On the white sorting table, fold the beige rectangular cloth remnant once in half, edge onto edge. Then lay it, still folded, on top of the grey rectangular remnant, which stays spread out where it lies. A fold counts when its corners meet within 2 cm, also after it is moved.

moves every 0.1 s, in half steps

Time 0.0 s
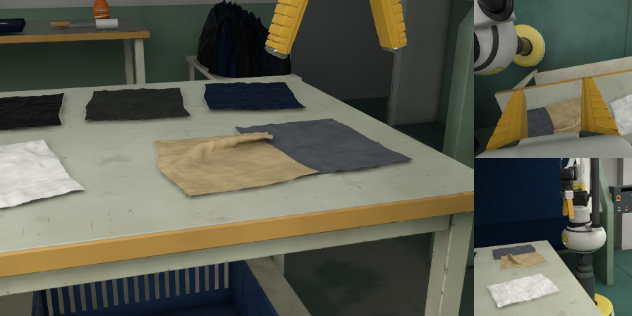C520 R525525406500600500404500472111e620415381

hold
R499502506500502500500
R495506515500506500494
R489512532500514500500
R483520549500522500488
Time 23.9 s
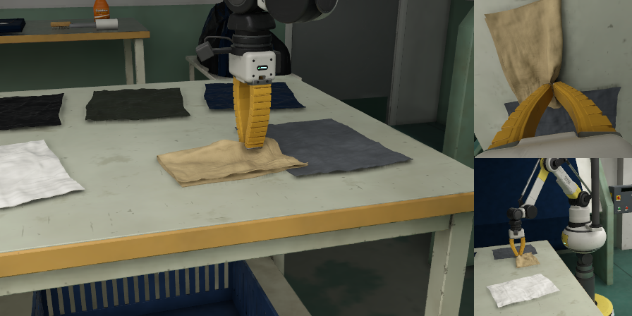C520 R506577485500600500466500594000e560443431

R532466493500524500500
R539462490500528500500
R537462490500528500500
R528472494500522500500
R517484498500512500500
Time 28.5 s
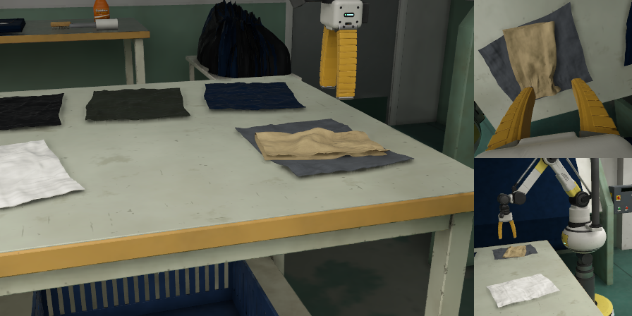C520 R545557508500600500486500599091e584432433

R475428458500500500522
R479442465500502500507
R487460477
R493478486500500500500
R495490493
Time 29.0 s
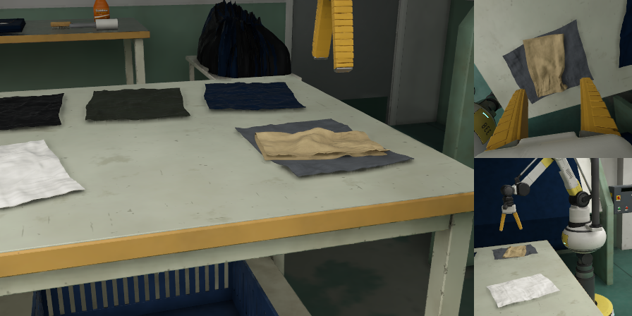C520 R541545501500600500487500599105e587425422

R497496497
hold
hold
R500500500
hold
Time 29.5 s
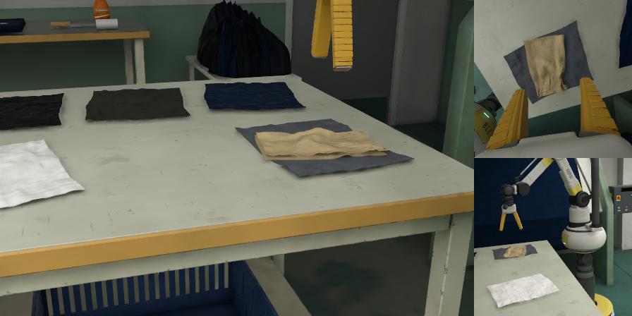C520 R541545500500600500487500599105e587425421

hold
hold
hold
hold
hold
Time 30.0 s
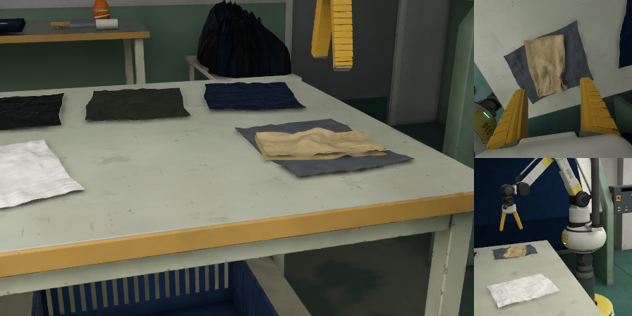C520 R541545500500600500487500599105e587425421

done
